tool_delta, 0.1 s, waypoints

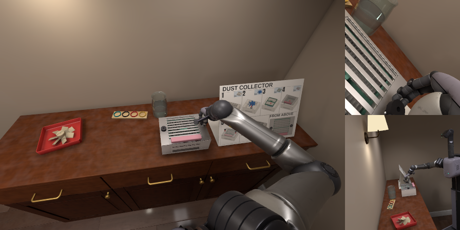R 146 517 453, 0 100 1, -11 -1 99, 18, tips 13 23 104, 20 53 105, 5 55 105, -9 36 47. Base. Head -33 46. Camera 1484, 0 72 70, 100 0 0

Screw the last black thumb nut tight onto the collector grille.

R500501503500500500485t501517495i499494498m500491497r500500500 B500500500 E503499
